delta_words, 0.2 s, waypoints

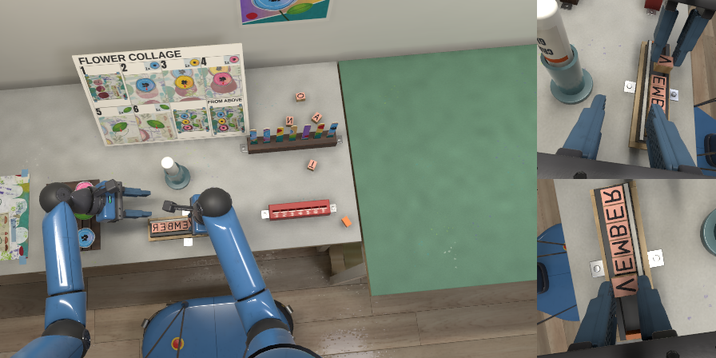R -194 1306 210, -33 94 -3, -10 0 100, 25. L -319 1269 251, 73 68 8, 11 0 -99, 44. Base. Camera 1383, 0 97 24, 100 0 0

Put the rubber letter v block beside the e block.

R right 1 down 7 tipaway 0 close 11 L right 0 B500500500
